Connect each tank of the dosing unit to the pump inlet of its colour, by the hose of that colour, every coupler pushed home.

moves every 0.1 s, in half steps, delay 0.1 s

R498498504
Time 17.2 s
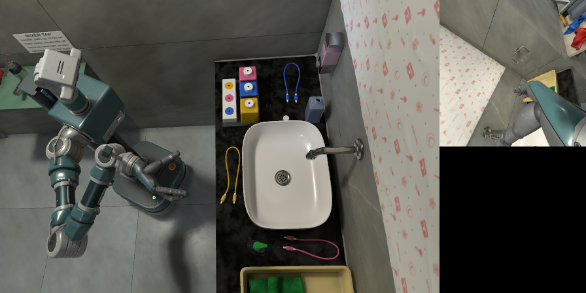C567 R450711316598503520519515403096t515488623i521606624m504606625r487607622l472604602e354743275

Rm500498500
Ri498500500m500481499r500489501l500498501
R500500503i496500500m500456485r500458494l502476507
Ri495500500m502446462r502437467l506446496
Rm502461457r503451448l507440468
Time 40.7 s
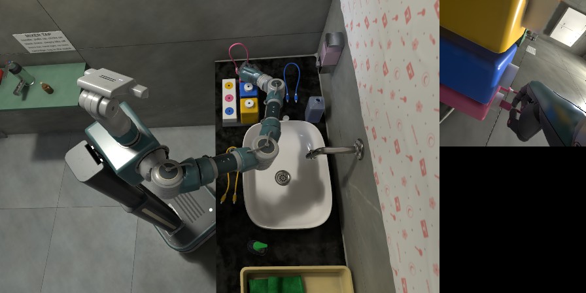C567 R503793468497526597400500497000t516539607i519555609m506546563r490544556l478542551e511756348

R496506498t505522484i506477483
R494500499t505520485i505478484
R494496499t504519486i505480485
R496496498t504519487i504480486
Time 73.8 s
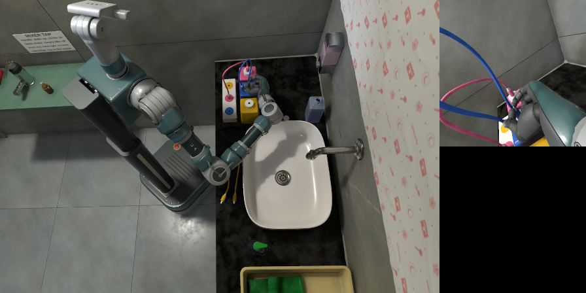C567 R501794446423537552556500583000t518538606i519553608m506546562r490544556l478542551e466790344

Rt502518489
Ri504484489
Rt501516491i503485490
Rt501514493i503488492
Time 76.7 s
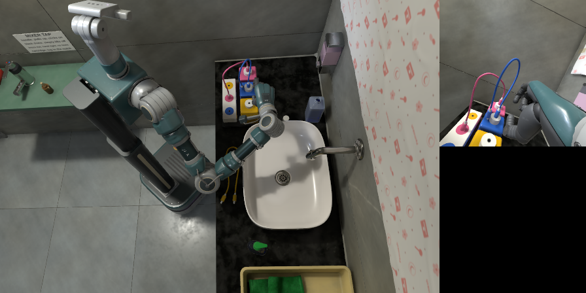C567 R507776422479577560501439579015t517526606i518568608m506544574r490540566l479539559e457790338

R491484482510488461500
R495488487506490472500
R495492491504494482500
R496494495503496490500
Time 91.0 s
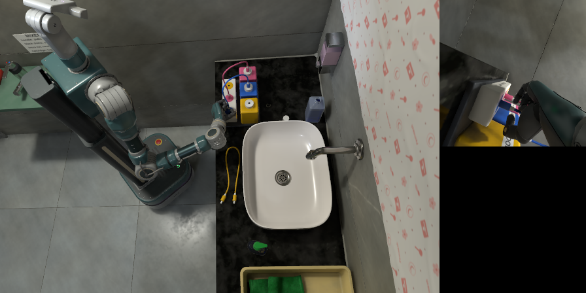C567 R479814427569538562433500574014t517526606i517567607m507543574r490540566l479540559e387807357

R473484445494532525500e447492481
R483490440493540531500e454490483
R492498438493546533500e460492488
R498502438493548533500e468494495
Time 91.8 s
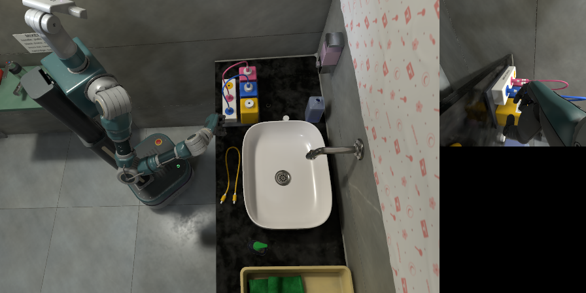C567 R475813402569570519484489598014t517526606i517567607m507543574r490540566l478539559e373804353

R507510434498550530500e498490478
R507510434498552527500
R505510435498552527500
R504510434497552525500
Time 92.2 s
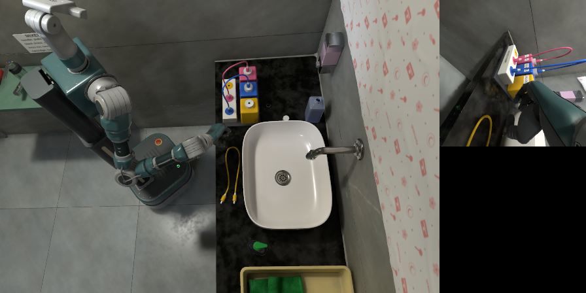C567 R476816385553585492527492596014t517526606i517567607m507543574r490540566l478539559e373804351

R504508434497554522500
R500508434496556518500e505504506
R497508434495556516500e505498496
R495506435494556515500e507502502
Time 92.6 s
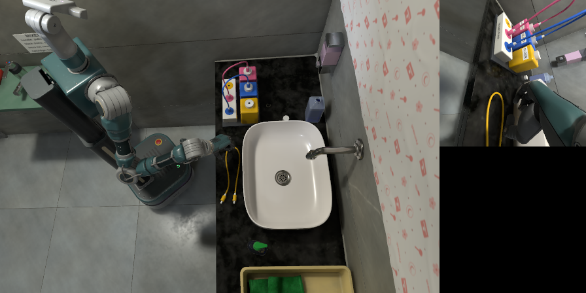C567 R476818370532591474563501578014t517526606i517567607m507543574r490540566l478539559e374804352

R495504438493556511500e508506514
R492502441492558506500e504500499
R488502443491558505500e504502499
R487500444488558501500e503500498
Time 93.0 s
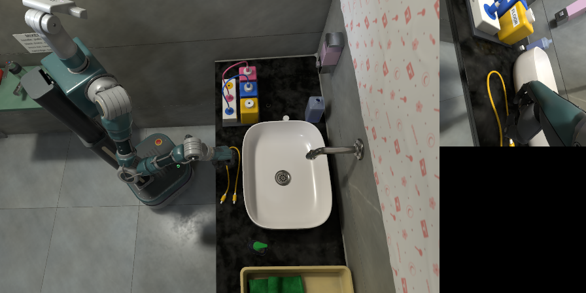C567 R474819356511591460589509546014t517526606i517567607m507543574r490540566l478539559e375805353

R488498449489556499500e503500500
R489498450488556494500e505502506
R490498452485556491500e504500499
R490502455484556490500e508504507
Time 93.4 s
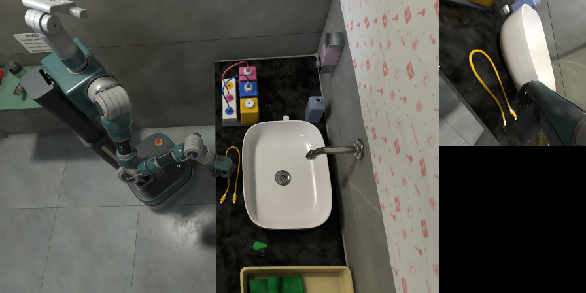C567 R471819344495588452599508505014t517526606i517567607m507543574r490540566l478539559e375805354

R491506456485554487500e509510518
R494512464485548487500e509506508
R496516472486538488500e510500500
R497522480488528491500e506502505
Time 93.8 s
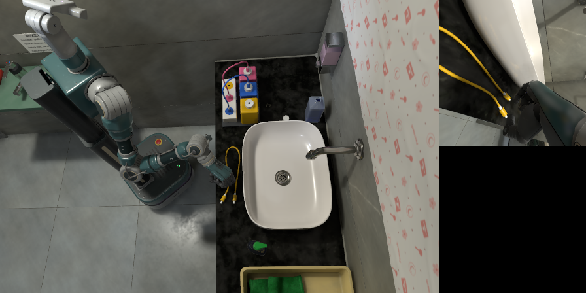C567 R470821335484583447595498469014t517526606i517567607m507543574r490540566l478539559e377806356

R499524488494520495500
R498514497498510497500
R498504501
hold
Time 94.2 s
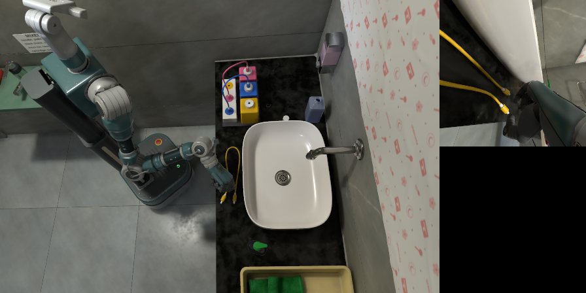C567 R469824333481582446590493458014t517526606i517567607m507543574r490540566l478539559e377807358

hold
R507516489502498499500t500501500i500499500
R515532481505498496500t500507498i501494498m500500498r500500499l501500499
R514542479506498498500t500502500i500499500m499500500r500500501l501500500
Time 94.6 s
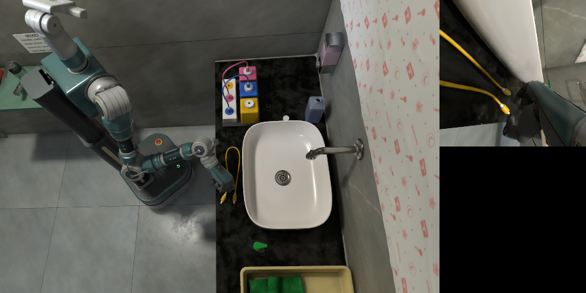C567 R470827332482582446591493458013t517527606i517567607m507543574r490540566l478539559e377807357

R508542484t500507498i501494498m500500498r500500499l500500499
R501536489t500498501i500502501m500500501r500500501l500500501e494494489
R499526496e494492482
R499512498e496494485
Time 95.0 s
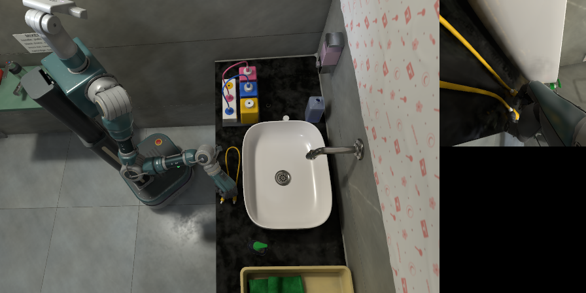C567 R472835328482584448591494459008t517531605i518564607m506543573r490540566l479539559e376806356

R498504501502500499500
hold
hold
R497504500500502500500t501502501i500498500
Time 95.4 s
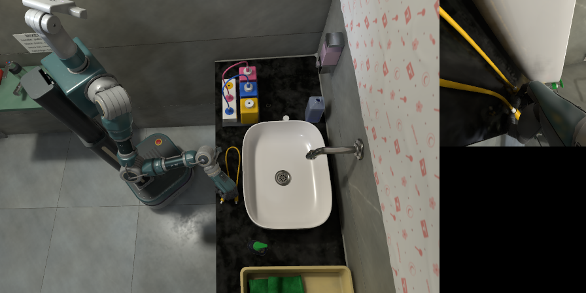C567 R472836328483584449591493459010t517529606i518566607m506543574r490540566l479539560e376806355

R498506497500504500500t500504501i500495501
hold
R498506497t501503501i500495500
Ri501495500
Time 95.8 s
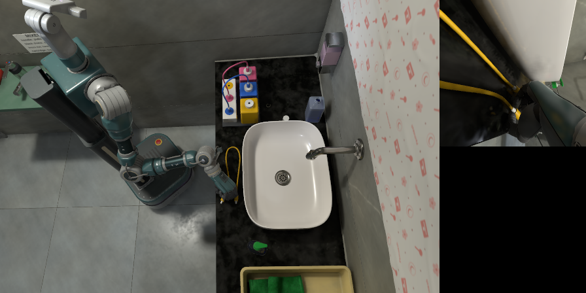C567 R472836328482584449590493457006t516532606i518562608m506543574r490540566l479539560e376806355

Rt502502500i501495500
R497506500t501503500i500495500
Rt501503500i500495500
Rt501503500i501495500
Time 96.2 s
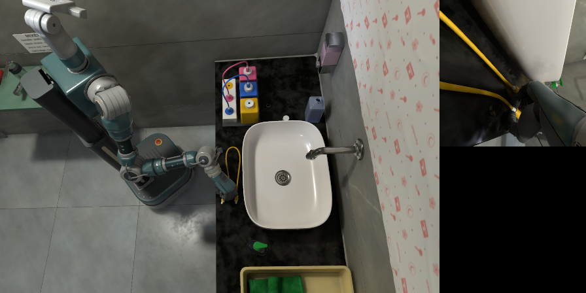C567 R472836327483584449590493457001t517534606i518557608m506543574r490540566l479539560e376806355

Rt501498500i501495500
R494506502501500502500t501505497i501494496m500500499r500500499l500500499
R493500501509500495500t502515492i503486491m500500497r500500497l500500497
R491490502517500486500t504523486i505480485l501500497e477488480
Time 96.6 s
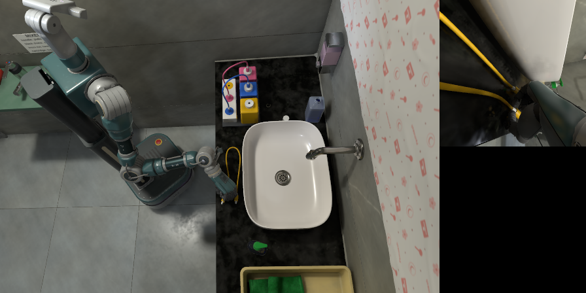C567 R472836327483585450590493457000t517535605i519554607m506543574r490540566l479539559e376806355

R492476499528500478500t503524484i505479483m500500497r500500497e465478464
R492466496536500472500t502520488i504481487m500500497r500500497l501501497e456470453
R491464495543500467500t502515491i503485490m500500497r500500497e446464453
R492464493544498463500t501511494i502488493m500500497r500500497l500500498e441454450
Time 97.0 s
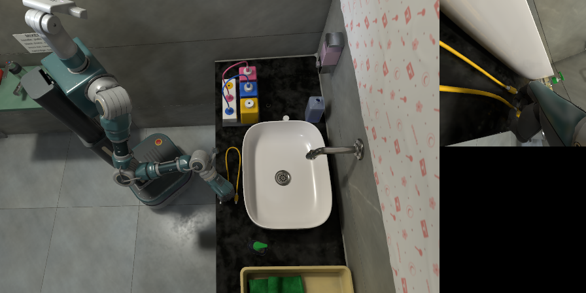C567 R471832328498595470588487455000t518538605i519554607m507543569r490540562l479540555e367800347

R492466493549498462500t501512494i502487493m500500497r500500497l500500498e439458464
R494470492549498462500m500500497l500500498e445470485
R496472495549500465500t502515491i503485490m500500497r500501497l500501498e452476494
R498474497549498465500t502512494i502488493m500500497l500501498
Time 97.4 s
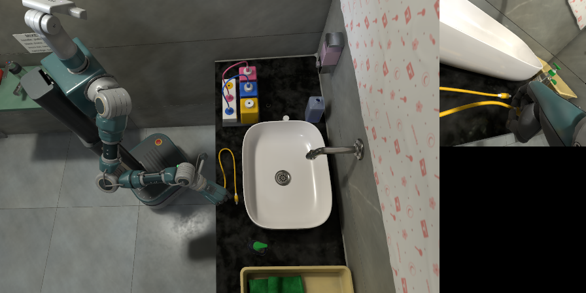C567 R471825327525597504584480450000t518537606i520554608m507544566r491540558l479540553e355793342

R499474498547496466500m500501498
R499474498547496469500t502513493i503487492r499501499l500501499
R501474502548496470500t502512494i503488493m500501499
R503474508546494471500r499502499e486460465
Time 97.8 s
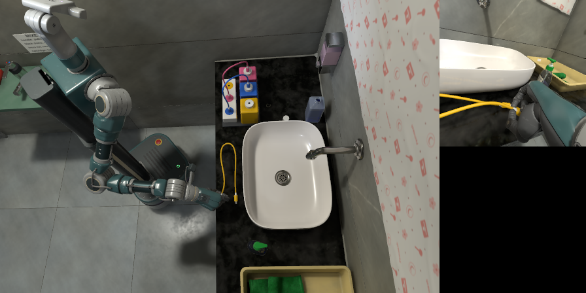C567 R472819327545582535581479445000t517537606i519554608m507544563r490541556l478541551e348785337

R504476512544492476500e494474477
R505474516543490477500
R505468529544486476500
R504460548546478471500
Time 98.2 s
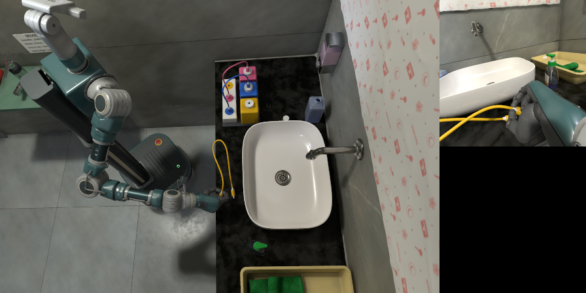C567 R473813330555558561581483444000t517537606i519554608m507545562r490543556l478542551e348785337

R506448569542468475500
R506436586535462480500
R510430594526458487500t502513493i503488492
R514426596517458492500t502516491i503485490
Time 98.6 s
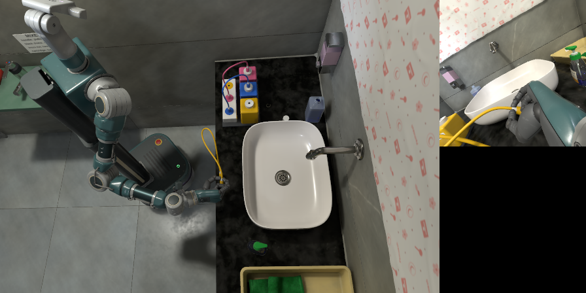C567 R474801346545529585589483458000t517537606i519554608m507545562r490543556l478542551e354793343

R524422593509458495500t503518489i504483488
R535420590505460496500t503520487i504481486
R552426586500464497500t504523485i505479484
R568438584499466498500t503521487i504480486
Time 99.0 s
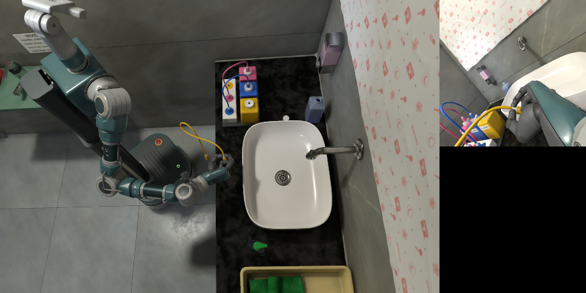C567 R479784365519522596597482485000t517537606i519554608m507545562r490543556l478542551e368791334

R578458587498466501500t502516490i503484489m500501499r500501499l500501499
R583480593497466502500t502515491i503485490
R581502597494466505500t503518489i504483488
R576518598492464506500t503520487i504480486m500500501l500499501
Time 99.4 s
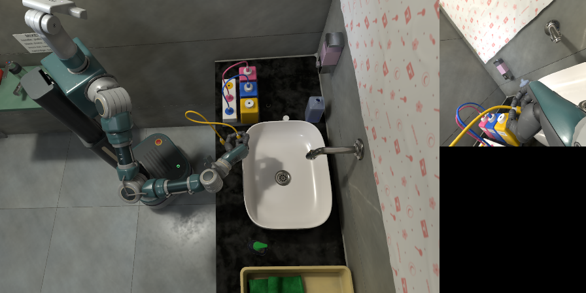C567 R494777384494524597598482511000t517537606i519554608m507546562r490543555l478543550e397788330

R567530590492468506500t503523484i505479483r500500501
R557534577492476506500t504525482i506477481e605478527
R541528556494482505500l501500500
R527520537495488504500
